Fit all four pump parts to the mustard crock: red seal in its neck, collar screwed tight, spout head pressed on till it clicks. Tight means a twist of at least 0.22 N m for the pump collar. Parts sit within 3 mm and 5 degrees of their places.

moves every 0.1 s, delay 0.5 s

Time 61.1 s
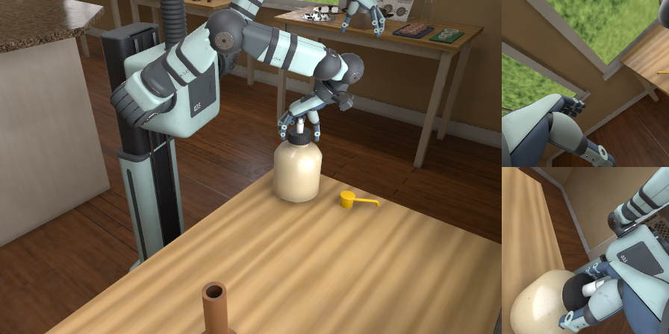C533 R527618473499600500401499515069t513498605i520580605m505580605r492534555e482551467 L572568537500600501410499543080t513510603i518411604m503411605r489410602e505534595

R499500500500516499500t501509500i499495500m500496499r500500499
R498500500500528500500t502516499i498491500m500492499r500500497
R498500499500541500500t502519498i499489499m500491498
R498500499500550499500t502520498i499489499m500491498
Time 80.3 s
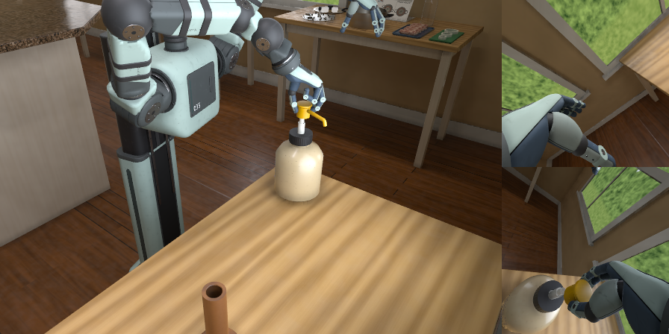C533 R528597470500600500599500512025t513518604i520556605m504555605r492536547e440537439 L572568536500600501410499543080t513510603i518411604m503411605r489410602e505534595

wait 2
R499500504
R499501507500500499500
R499502508500500498500
R498503507500500498500
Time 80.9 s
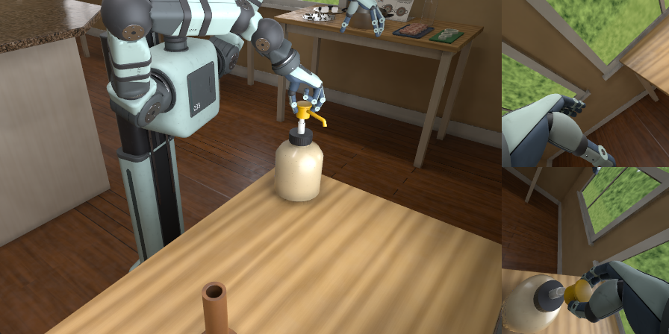C533 R528597470500600500599500513025t513518604i520556605m504555605r492536547e440537439 L572568537500600501410499543080t513510603i518411604m503411605r489410602e505534595

R498504505
R499506503500500499500
R499506501
R499506500
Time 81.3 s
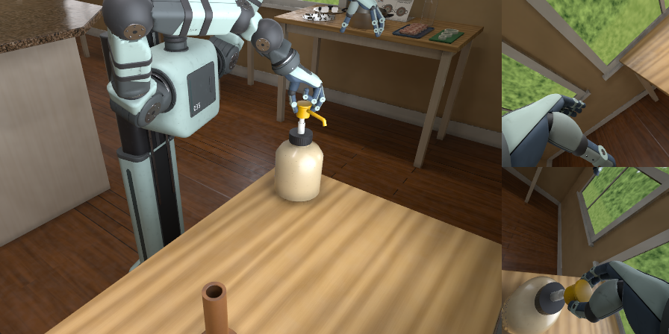C533 R528598471501600500599499513025t513518604i520556605m504555605r492536547e441537440 L572568537500600501410499543080t513510603i518411604m503411605r489410602e505534595

R499506500
R499508500
R499510500
R499511500
